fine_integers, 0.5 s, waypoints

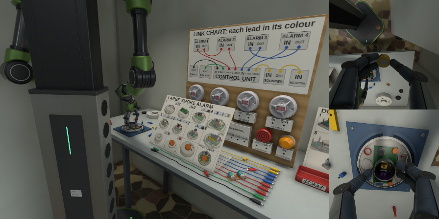R 367 -114 50, -4 -3 -100, -87 50 2, 53, tips 0 -35 146, 12 34 147, -12 34 147. L 309 134 222, -2 -2 -100, 77 64 -3, 23, tips 0 21 145, 12 -20 147, -12 -19 147. Base. Camera -780 -391 474, 96 5 -27, 5 -100 1
36701,-11414,5040,15496,-26771,102,5266,0,-3529,14564,1152,3448,14686,-1151,3447,14687,30852,13450,22191,-13273,-28340,509,2286,0,2055,14492,1152,-1962,14669,-1152,-1919,14656,0,0,0

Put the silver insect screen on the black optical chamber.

36722,-11405,8494,15495,-26771,101,5358,0,-3570,14566,1152,3438,14691,-1151,3429,14691,30858,13449,22191,-13270,-28335,501,806,0,1685,14383,1152,-1654,14598,-1152,-1561,14511,-2,-5,0
